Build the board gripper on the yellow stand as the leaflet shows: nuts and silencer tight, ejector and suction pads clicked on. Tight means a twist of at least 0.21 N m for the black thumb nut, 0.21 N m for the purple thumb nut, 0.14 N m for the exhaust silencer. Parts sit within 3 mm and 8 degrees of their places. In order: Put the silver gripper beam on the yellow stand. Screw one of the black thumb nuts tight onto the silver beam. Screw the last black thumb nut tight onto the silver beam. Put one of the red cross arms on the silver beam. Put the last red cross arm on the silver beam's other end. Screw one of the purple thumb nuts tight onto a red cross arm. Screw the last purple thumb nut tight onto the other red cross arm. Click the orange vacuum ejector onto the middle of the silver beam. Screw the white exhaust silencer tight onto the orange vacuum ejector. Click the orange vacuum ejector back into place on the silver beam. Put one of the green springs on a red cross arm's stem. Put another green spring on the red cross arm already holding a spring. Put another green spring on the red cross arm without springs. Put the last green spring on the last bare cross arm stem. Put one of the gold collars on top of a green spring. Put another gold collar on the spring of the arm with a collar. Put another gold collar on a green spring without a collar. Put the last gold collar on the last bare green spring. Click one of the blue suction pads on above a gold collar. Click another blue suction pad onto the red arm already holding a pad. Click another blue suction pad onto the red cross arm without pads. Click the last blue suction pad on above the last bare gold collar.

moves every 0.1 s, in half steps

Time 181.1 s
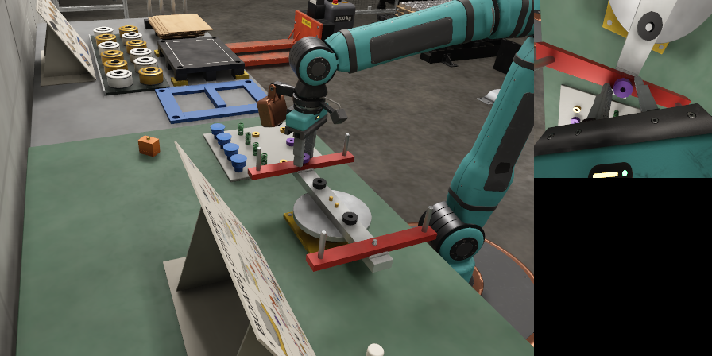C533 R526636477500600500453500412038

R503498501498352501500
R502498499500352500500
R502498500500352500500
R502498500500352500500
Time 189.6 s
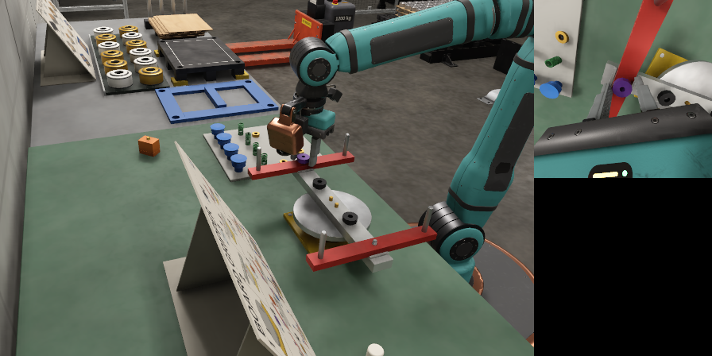C533 R526636477500600500582500443037

hold
hold
R502498499500508500500
R502498499500544500500
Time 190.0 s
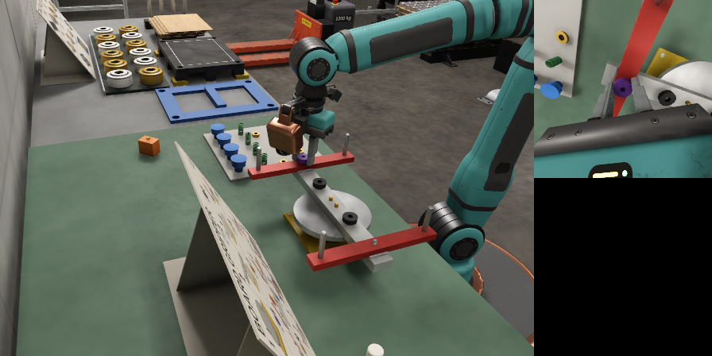C533 R526636477500600500582500442028

R502498499500584500500
R503498500500614500500
R503498500500628500500
R503498500500634500500
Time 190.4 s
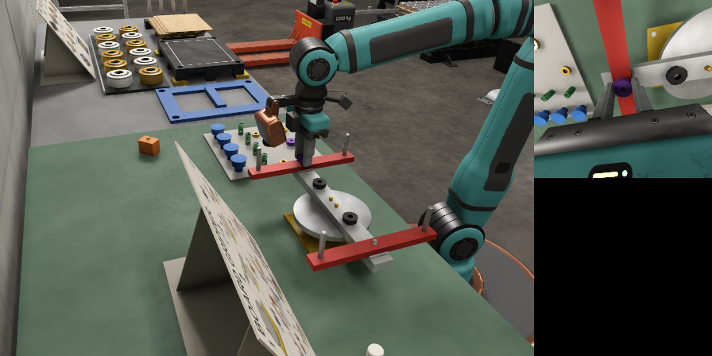C533 R526636477500600500533500406028

R503498499500636500500
R502498499500636500500
R502498498500636500500
R502498500500636500500
